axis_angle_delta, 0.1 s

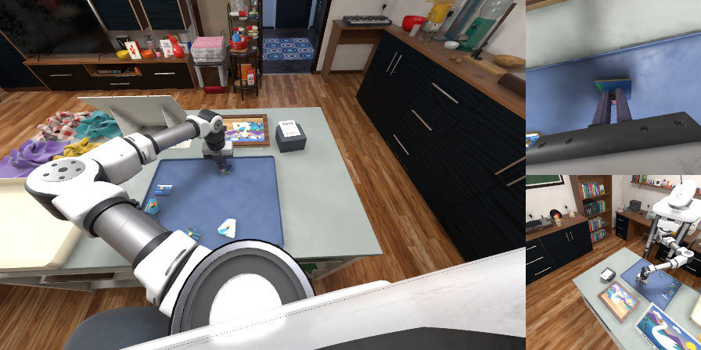R 749 51 36, 0 0 -100, -14 -99 0, 10. Base. Camera 242 -16 609, 59 -13 -80, -21 -98 0

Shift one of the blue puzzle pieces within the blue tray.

position: 0.0 0.0 -0.4; rotation: -0.04 -0.96 -0.28 0.1; gripper: 0.0
base: 0.0 0.0 0.0
